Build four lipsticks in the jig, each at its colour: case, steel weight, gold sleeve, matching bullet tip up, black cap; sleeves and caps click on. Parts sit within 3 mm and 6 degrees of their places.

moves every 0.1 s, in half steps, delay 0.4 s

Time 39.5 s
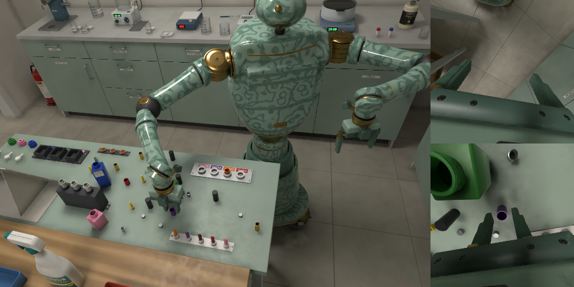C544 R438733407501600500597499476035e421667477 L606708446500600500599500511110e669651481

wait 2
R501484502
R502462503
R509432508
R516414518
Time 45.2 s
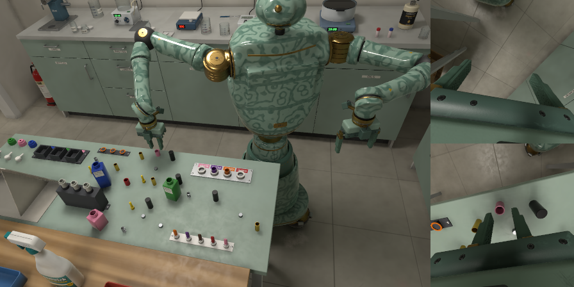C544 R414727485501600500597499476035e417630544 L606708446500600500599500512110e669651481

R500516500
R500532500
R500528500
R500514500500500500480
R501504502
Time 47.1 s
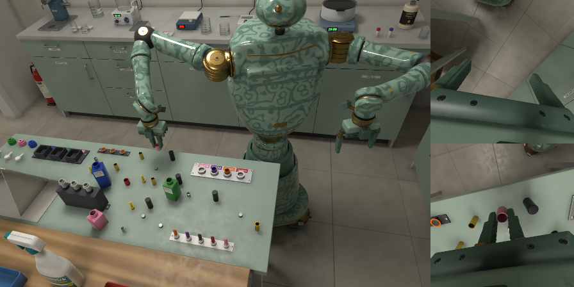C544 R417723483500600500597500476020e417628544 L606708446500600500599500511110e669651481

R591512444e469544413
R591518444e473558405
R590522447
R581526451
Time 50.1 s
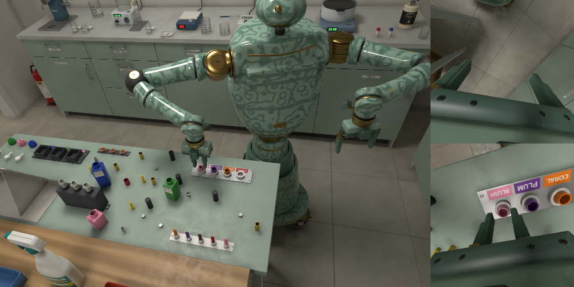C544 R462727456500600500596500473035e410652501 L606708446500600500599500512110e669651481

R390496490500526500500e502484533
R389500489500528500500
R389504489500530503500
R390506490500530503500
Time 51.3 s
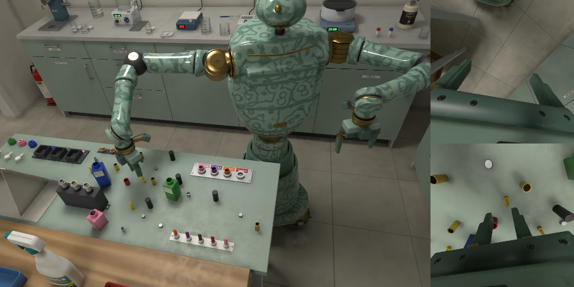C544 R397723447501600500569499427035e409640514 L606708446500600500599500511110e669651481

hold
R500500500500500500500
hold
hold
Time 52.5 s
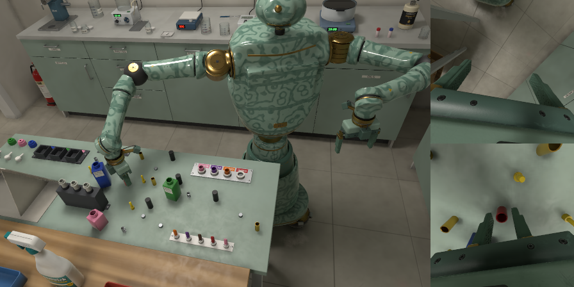C544 R387734446500600500562500422035e409647507 L606708446500600500599500511110e669651481

hold
hold
hold
hold
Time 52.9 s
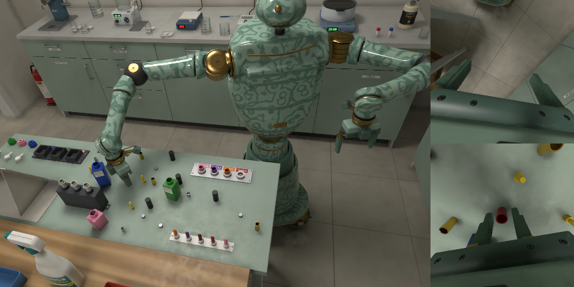C544 R387734446500600500562500422022e409647507 L606708446500600500599500511110e669651481

R500480500500498500500
R506460501
R523436500500496500500e499480526
R543422500500492500500e500478533
R567426499500490500500e501474532
R587442499500488500500
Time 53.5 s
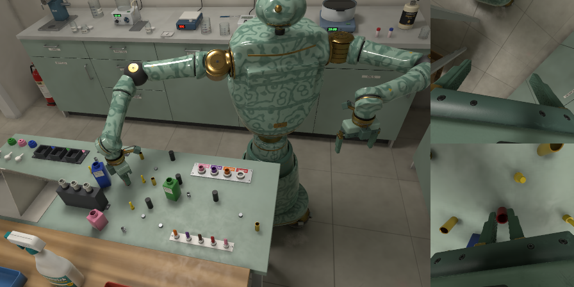C544 R387733446500600500563500422020e409646507 L606708446500600500599500512110e669651481

R600460500502486499500
R606474498500484497500
R609486498500482497500
R612494499502480499500
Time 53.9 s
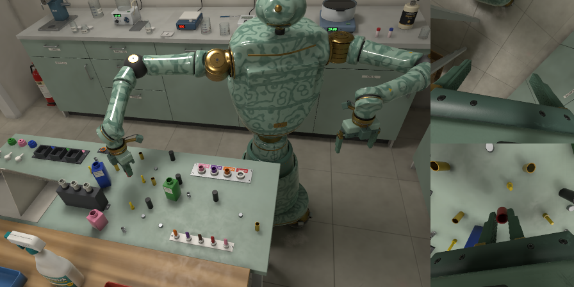C544 R395719446500600500566500425020e409641514 L606708446500600500599500511110e669651481

R613500500502480499500
R612504499499480498500
R612508499499480498500
R610510497499480498500
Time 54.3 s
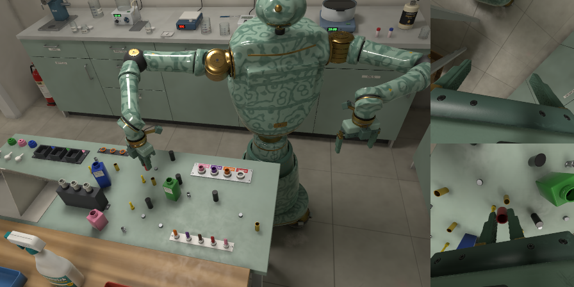C544 R416713446500600500574500433020e410638516 L606708446500600500599500512110e669651481

R609512498502480499500
R609512498502480499500
R610514500500480500500
R610514500499480498500
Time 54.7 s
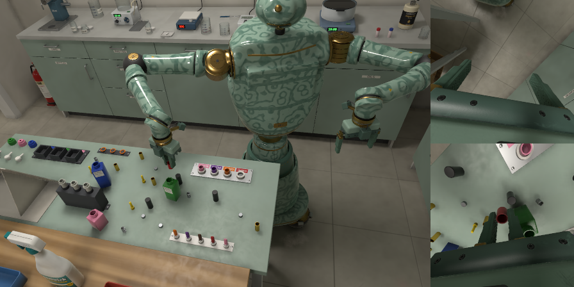C544 R439713446500600500583500444020e409641510 L606708446500600500599500511110e669651481

R609516498499482498500e532566416
R608516497500482500500
R608518497500484500500
R607522499502486499500
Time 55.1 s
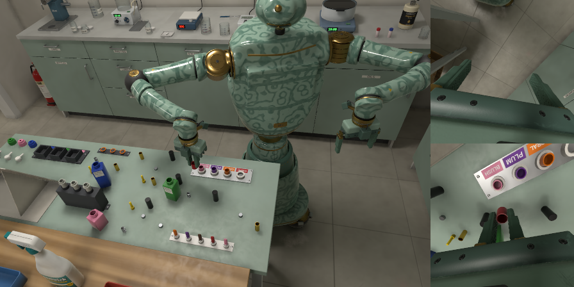C544 R462716446500600500590500457020e411653497 L606708446500600500599500511110e669651481

R596524501499490498500
R581526501499492498500
R556526501499494498500
R533522500
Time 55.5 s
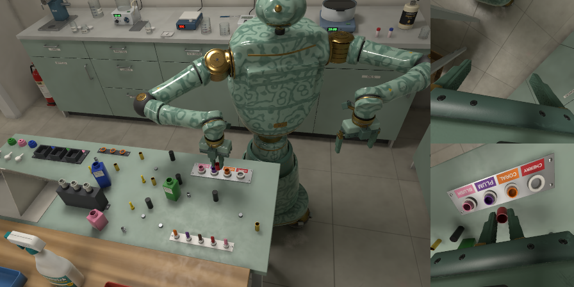C544 R481719446499600500595501468020e420667479 L606708446500600500599500511110e669651481

R513514500500498500500
R503504500500498500500
hold
hold
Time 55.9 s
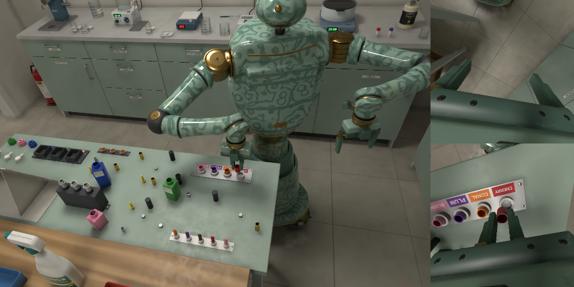C544 R501725446500600500597500475020e432676466 L606708446500600500599500511110e669651481

hold
R500506500
R500512500
R501516502
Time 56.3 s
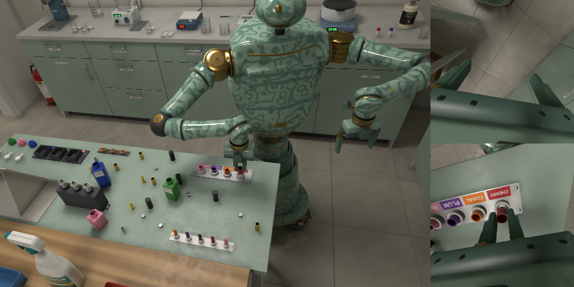C544 R503727446500600500597500476020e433678465 L606708446500600500599500511110e669651481

R501518502
R498518501
R498518501500500500510
R501512502
hold
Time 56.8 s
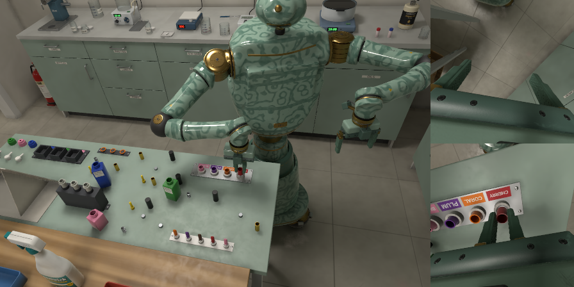C544 R503729446500600500597500476020e433679466 L606708446500600500599500512110e669651481

R500500500
hold
hold
hold
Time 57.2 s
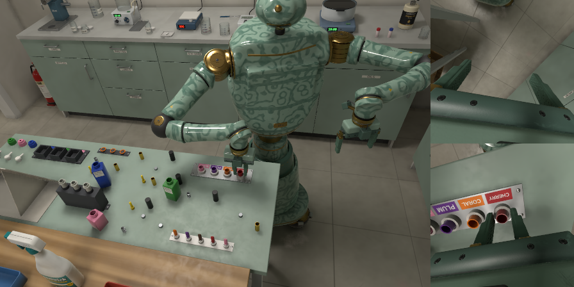C544 R503732446500600500597500476030e433681467 L606708446500600500599500512110e669651481

R500482500
R499466496
R498456471
R496458441
R495470416e515490476
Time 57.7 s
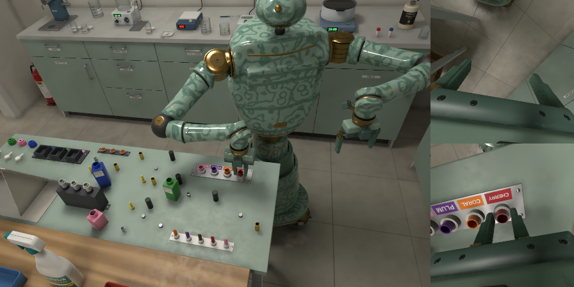C544 R503732446500600500597500476030e433681467 L606708446500600500599500512110e669651481

R492484406e525502476
R491496402
R491502399
R493510400
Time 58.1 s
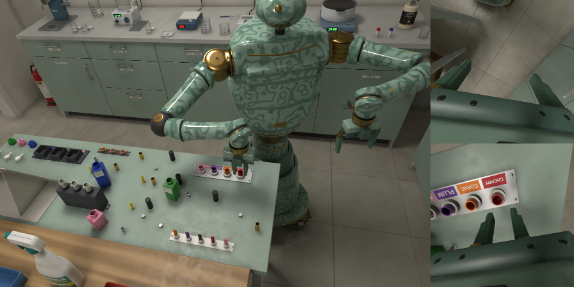C544 R502724438500600500597500476030e434676464 L606708446500600500599500512110e669651481

R491518404
R493530420
R493540440
R496540465
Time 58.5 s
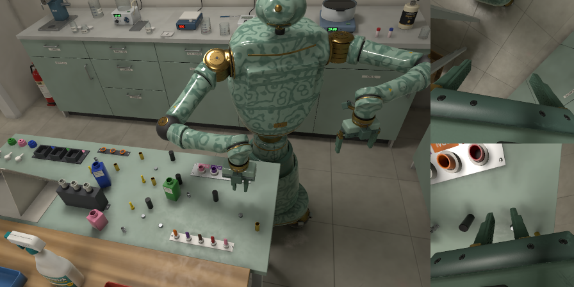C544 R501723417500600501597500476030e440676458 L606708446500600500599500511110e669651481

R499532486
R500520497
hold
R498500501
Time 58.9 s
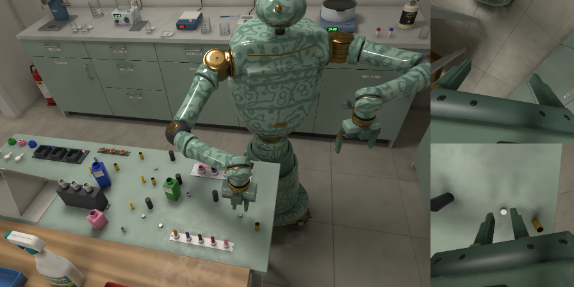C544 R500729403500600501597500476030e448680454 L606708446500600500599500511110e669651481

hold
hold
hold
R500510503e504514505
R500520503
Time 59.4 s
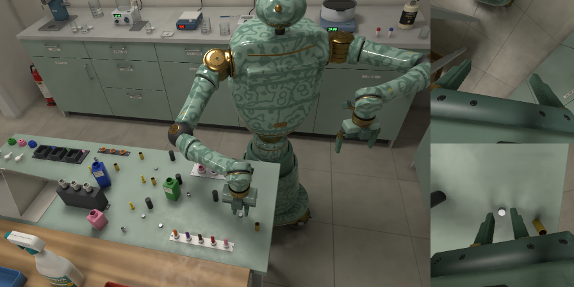C544 R500733401500600500597500476030e450682454 L606708446500600500599500511110e669651481

R500520500
R500512500500500500470
hold
R501502502
hold
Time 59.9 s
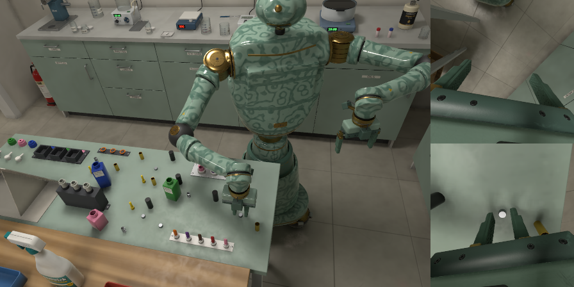C544 R500735401500600500597500476030e451684455 L606708446500600500599500512110e669651481

hold
hold
hold
R500486503
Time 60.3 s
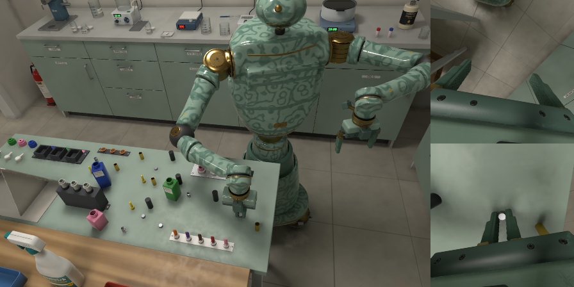C544 R500737401500600500597500476014e451685455 L606708446500600500599500511110e669651481

R502468509
R502448529
R504440555
R507444575
R507458590
R508468597
R509474601
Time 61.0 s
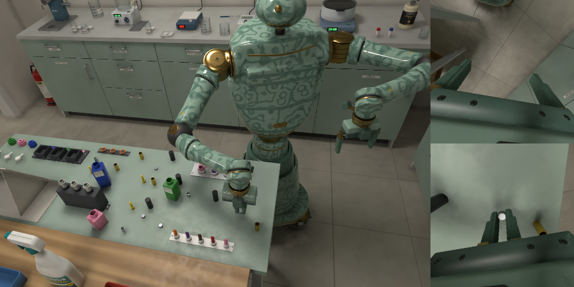C544 R500731404500600500597500476014e448682455 L606708446500600500599500512110e669651481

R507482602
R507492600e472496523
R506510588
R506524571
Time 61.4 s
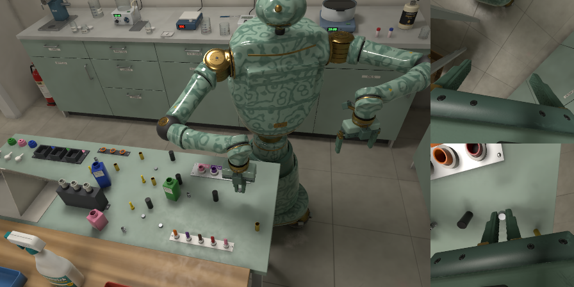C544 R501722421500600499597500476014e439676458 L606708446500600500599500511110e669651481

R504530542
R502528519
R500518507
hold
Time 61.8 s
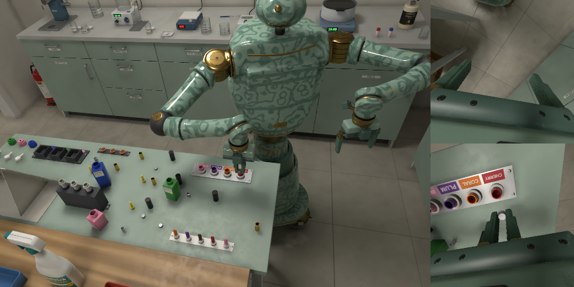C544 R502720438500600499597500476014e434674463 L606708446500600500599500512110e669651481

hold
hold
hold
R499506498
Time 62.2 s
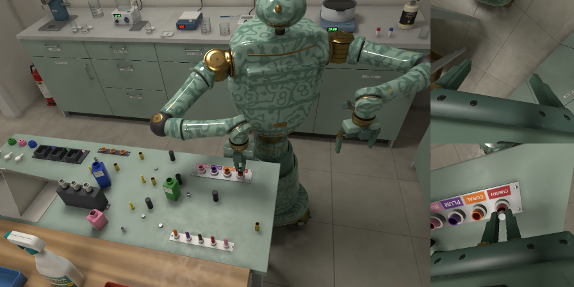C544 R503726446500600500597500476014e433677465 L606708446500600500599500512110e669651481

R500512497
R502514499
R501512502500500500511
hold
hold
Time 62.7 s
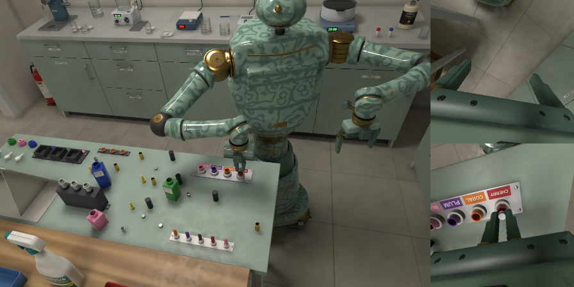C544 R503727446500600500597500476014e433678465 L606708446500600500599500511110e669651481

hold
hold
hold
R492482496
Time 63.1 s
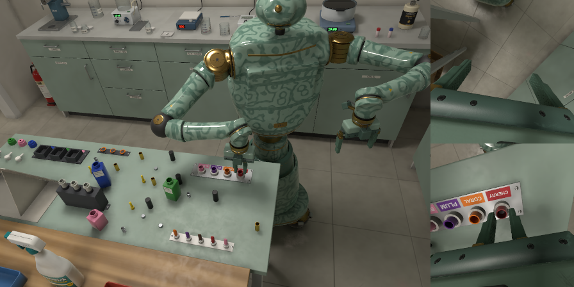C544 R503729446500600500597500476025e433679466 L606708446500600500599500511110e669651481

R482466489
R457460472
R432466456
R414476445
R408486441500500500505
R407494440e472488536
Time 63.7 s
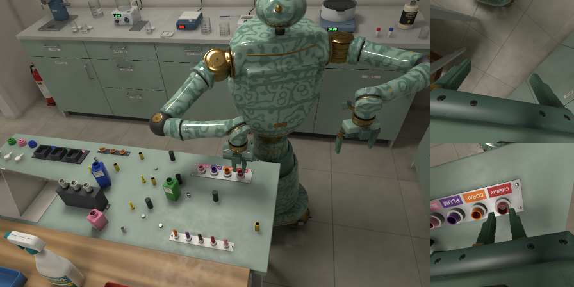C544 R501726445500600500597500476025e432677466 L606708446500600500599500511110e669651481

R407498440
R406502441
R407504440
R407506440
